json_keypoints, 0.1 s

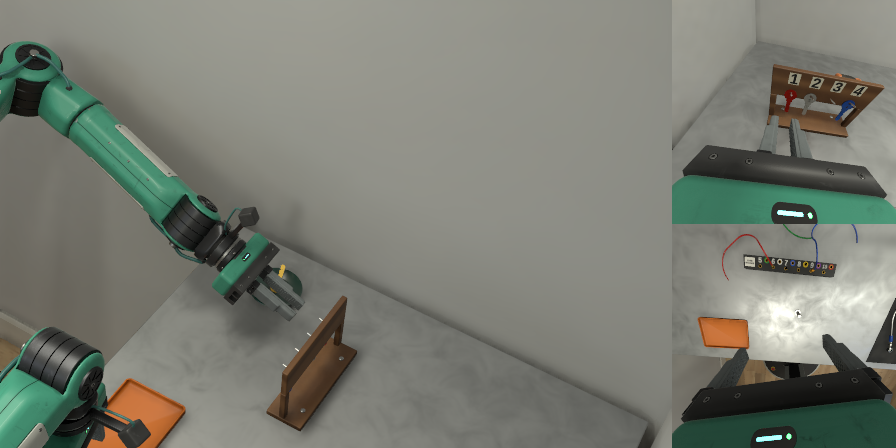R 556 -17 234, 0 0 -100, 0 -100 0, 110. L 704 450 75, 89 -23 -40, -26 -97 -1, 17. Base. Camera 952 -682 1438, -12 69 -71, 96 25 8
{"right": {"points": [556.4, -17.1, 353.9, 556.2, 47.8, 233.8, 556.2, -82.2, 234.0]}, "left": {"points": [597.8, 478.1, 122.8, 699.2, 432.2, 74.5, 708.8, 468.0, 74.7]}, "base": [0.0, 0.0, 0.000]}

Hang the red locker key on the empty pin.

{"right": {"points": [556.7, -17.0, 353.9, 556.3, 47.8, 233.7, 556.2, -82.2, 234.0]}, "left": {"points": [601.3, 476.3, 121.1, 702.8, 430.4, 72.9, 712.4, 466.2, 73.1]}, "base": [-0.1, -0.1, 0.000]}
